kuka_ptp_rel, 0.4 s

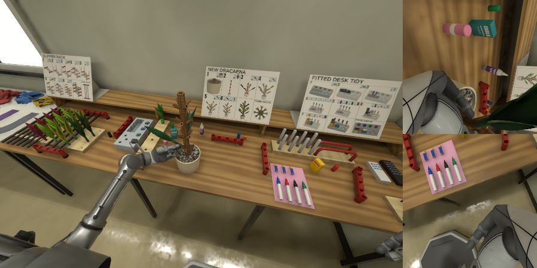R joints 33 122 -75 123 -48 45 -139, 296 -392 269, -35 75 -55, 47 -37 -80, 14, tips 15 29 134, 16 72 136, 7 47 80, -11 44 71. L joints -1 26 -1 111 72 -48 105, 602 241 151, 45 -86 25, -54 -4 84, 14, tips 15 -27 135, 17 -67 135, 7 -48 70, -11 -45 61. Torso joints 750. Base. Camera 133 17 714, 71 16 -69, 22 -98 0

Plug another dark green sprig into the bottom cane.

R: PTP_REL {A1 -0.01, A2 -0.27, A3 0.26, A4 -0.19, A5 -0.17, A6 0.21, A7 0.36}
R: GRIP(14.2)
L: PTP_REL {A1 0.18, A2 0.00, A3 0.00, A4 -0.26, A5 0.19, A6 -0.05, A7 0.05}
L: GRIP(17.9)
L: SET_thumb({thumb_x 0.6, thumb_y -3.4, thumb_z -0.2})
L: SET_index({index_x -0.4, index_y 1.1, index_z -0.2})
L: SET_middle({middle_x -0.9, middle_y 0.1, middle_z 5.1})
L: SET_ring({ring_x 0.3, ring_y 2.9, ring_z 10.1})
